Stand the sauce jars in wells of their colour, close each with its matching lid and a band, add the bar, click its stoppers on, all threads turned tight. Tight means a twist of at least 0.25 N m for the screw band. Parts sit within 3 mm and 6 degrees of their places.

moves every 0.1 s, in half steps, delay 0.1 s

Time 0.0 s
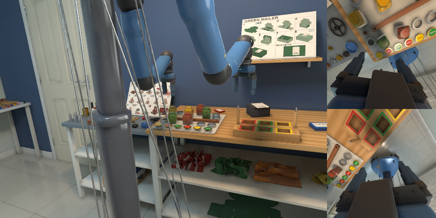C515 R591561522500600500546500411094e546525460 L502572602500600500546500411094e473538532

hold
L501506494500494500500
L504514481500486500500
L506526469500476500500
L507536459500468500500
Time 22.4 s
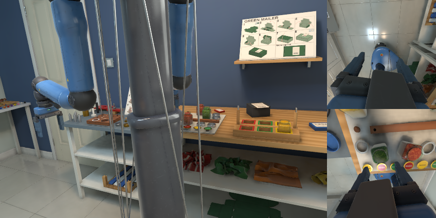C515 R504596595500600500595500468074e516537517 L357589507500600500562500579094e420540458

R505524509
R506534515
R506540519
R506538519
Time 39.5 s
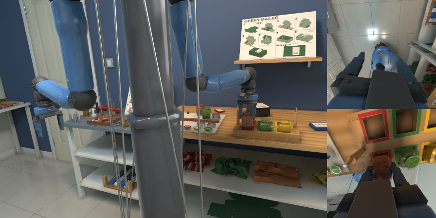C515 R603601539500600500591500458055e531539503 L358589507500600500562500579094e420540458

R500526498
R500524500
R500522500
R500520500
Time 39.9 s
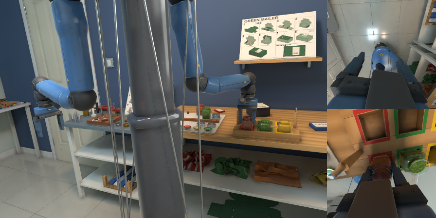C515 R603606539500600500590500457055e532539503 L358589507500600500562500579094e420540458

R498512500
hold
hold
R500500500500500500512
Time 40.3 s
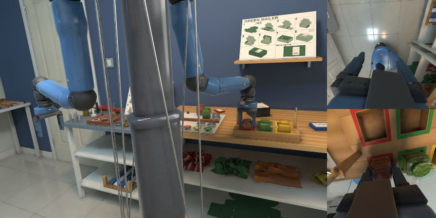C515 R603609539500600500590500457055e532538503 L358589507500600500562500579094e420540458

hold
hold
hold
hold
hold
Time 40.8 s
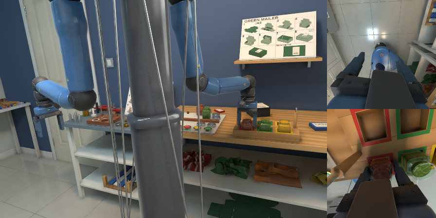C515 R603609539500600500590500457067e532538503 L358589507500600500562500579094e420540458

R500488498
R500468498
R496450502
R489440507
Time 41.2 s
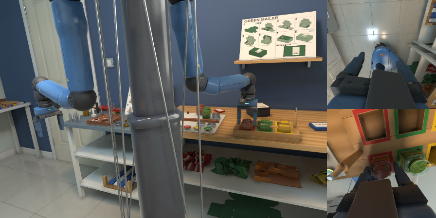C515 R603605539500600500590500457067e531539503 L358589507500600500562500579094e420540458

R470444518502500500507
R443460533506500499500
R423472543506500499500
R411474551506500497500
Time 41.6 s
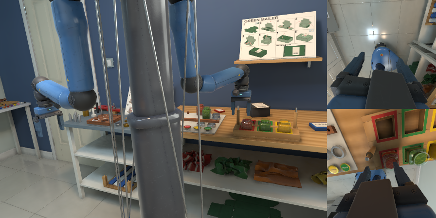C515 R591593545501600503590500457074e524539500 L358589507500600500562500579094e420540458

R410472553508500497500
R410472553508500497500
R410474553508500497500
R410474553508500499500
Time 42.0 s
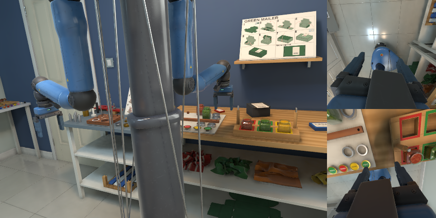C515 R573587556504600508590499457074e517540495 L357589507500600500562500579094e420540458

R410474553508500499500
R412476555508498497500
R422482553508498499500
R439490545506500499500
